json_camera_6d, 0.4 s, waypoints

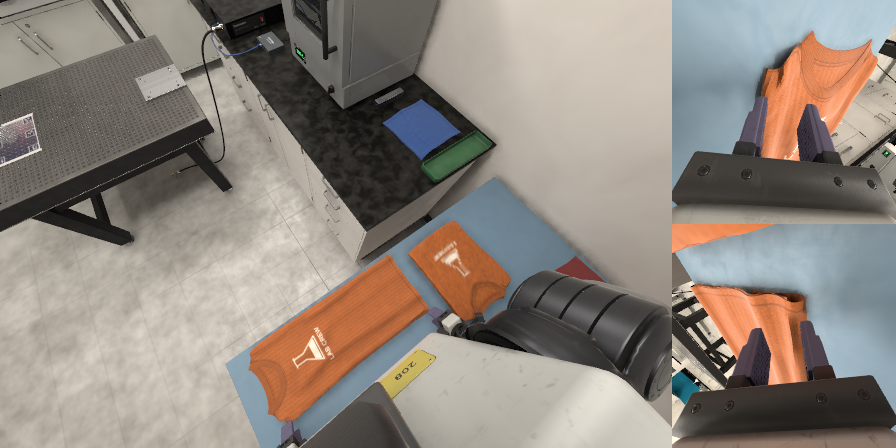R 365 338 820, -31 -13 94, 46 85 26, 34. L -140 651 698, -31 -12 94, -47 -84 -26, 34. Base. Head -35 69. Camera 958, 0 -36 -93
{"right": {"position": [0.365, 0.338, 0.820], "rotation": [0.833, -0.516, 0.201, 0.462, 0.847, 0.262], "gripper": 0.034}, "left": {"position": [-0.140, 0.651, 0.698], "rotation": [-0.825, 0.526, -0.207, -0.471, -0.842, -0.261], "gripper": 0.034}, "base": [0.000, 0.000, 0.000], "head": [-0.613, 1.200]}

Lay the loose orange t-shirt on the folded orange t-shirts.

{"right": {"position": [0.361, 0.319, 0.790], "rotation": [0.832, -0.517, 0.199, 0.542, 0.835, -0.097], "gripper": 0.034}, "left": {"position": [-0.145, 0.632, 0.667], "rotation": [-0.825, 0.527, -0.202, -0.552, -0.829, 0.093], "gripper": 0.034}, "base": [0.000, 0.000, 0.000], "head": [-0.613, 1.200]}
